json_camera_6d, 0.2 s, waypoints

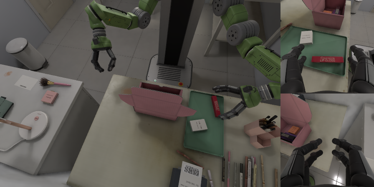R -172 -122 683, 12 96 24, -99 11 3, 26, tips 18 -21 147, 18 21 146, -18 21 146, -18 -21 146. L 375 44 649, -71 29 64, 4 -89 45, 123, tips 18 69 147, 18 -70 147, -18 -70 147, -18 70 147. Base. Camera 691, -8 -45 -89
{"right": {"position": [-0.172, -0.122, 0.683], "rotation": [0.001, 0.241, -0.971, -0.993, 0.114, 0.027], "gripper": 0.026, "thumb": [0.018, -0.021, 0.147], "index": [0.018, 0.021, 0.146], "middle": [-0.018, 0.021, 0.146], "ring": [-0.018, -0.021, 0.146]}, "left": {"position": [0.375, 0.044, 0.649], "rotation": [-0.701, -0.343, -0.626, 0.037, -0.893, 0.448], "gripper": 0.123, "thumb": [0.018, 0.069, 0.147], "index": [0.018, -0.070, 0.147], "middle": [-0.018, -0.070, 0.147], "ring": [-0.018, 0.070, 0.147]}, "base": [0.000, 0.000, 0.000]}

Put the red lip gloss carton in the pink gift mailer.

{"right": {"position": [-0.172, -0.122, 0.682], "rotation": [0.001, 0.242, -0.970, -0.993, 0.114, 0.028], "gripper": 0.026, "thumb": [0.018, -0.021, 0.146], "index": [0.018, 0.021, 0.146], "middle": [-0.018, 0.021, 0.146], "ring": [-0.018, -0.021, 0.146]}, "left": {"position": [0.372, 0.053, 0.666], "rotation": [-0.704, -0.342, -0.623, 0.036, -0.893, 0.449], "gripper": 0.121, "thumb": [0.018, 0.069, 0.148], "index": [0.018, -0.069, 0.147], "middle": [-0.018, -0.069, 0.147], "ring": [-0.018, 0.069, 0.147]}, "base": [0.000, 0.000, 0.000]}
